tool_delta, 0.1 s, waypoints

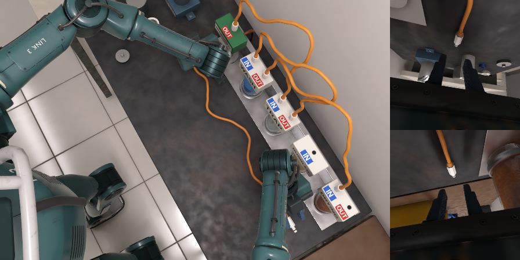R 239 1073 24, 31 78 -54, 86 1 51, 32. L -27 1071 487, -33 77 55, -87 -2 -49, 32. Base. Camera 1140, 0 97 23, 100 0 0

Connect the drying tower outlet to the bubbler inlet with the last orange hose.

R523502530500500500500 L524500527500500500500 B500500500
